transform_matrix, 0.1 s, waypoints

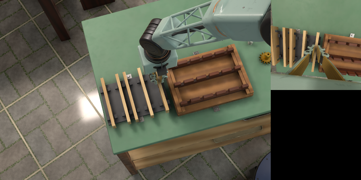R 608 -562 923, 0 0 -100, -100 0 0, 11. Camera 737 -59 2228, -2 -34 -94, -96 26 -7
matrix: -0.003 -1.000 0.003 0.608 -1.000 0.003 -0.001 -0.562 0.001 -0.003 -1.000 0.923; gripper: 0.011

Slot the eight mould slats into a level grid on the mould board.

matrix: 0.004 -1.000 0.002 0.594 -1.000 -0.004 -0.004 -0.561 0.004 -0.002 -1.000 0.968; gripper: 0.000
